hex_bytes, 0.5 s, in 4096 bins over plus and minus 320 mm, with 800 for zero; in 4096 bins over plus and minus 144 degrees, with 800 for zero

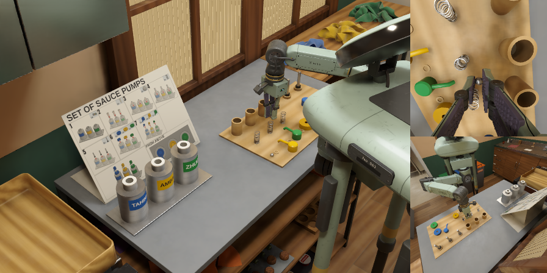R 219 978 1439, 0 100 0, -56 0 83, 12. Base. Camera 1042, -2 60 80, 100 3 0

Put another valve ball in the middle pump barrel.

A7A7F3644800800800EBC800800800
